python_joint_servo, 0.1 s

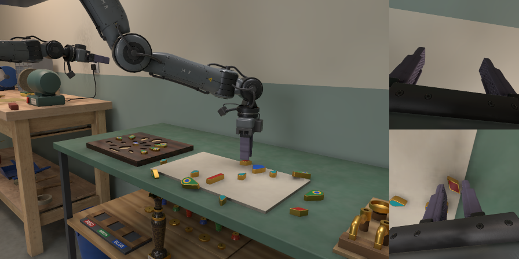R joints 20 9 28 57 13 -79 28, 477 -490 44, -1 0 -100, 94 35 -1, 28. L joints -40 -6 6 135 -10 -15 -3, 413 246 339, 98 -3 -17, 4 100 4, 94. Torso joints 612. Base. Camera -305 -985 323, 72 66 -21, 68 -74 1
right.servo_j([0.353, 0.149, 0.483, 1.001, 0.223, -1.380, 0.495])
right.gripper.move(0.028)
left.servo_j([-0.691, -0.105, 0.098, 2.357, -0.171, -0.264, -0.045])
left.gripper.move(0.094)
torso.move(0.612)
base.move(0.000, 0.000, 0.000)

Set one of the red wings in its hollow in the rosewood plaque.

right.servo_j([0.363, 0.150, 0.495, 0.955, 0.216, -1.336, 0.496])
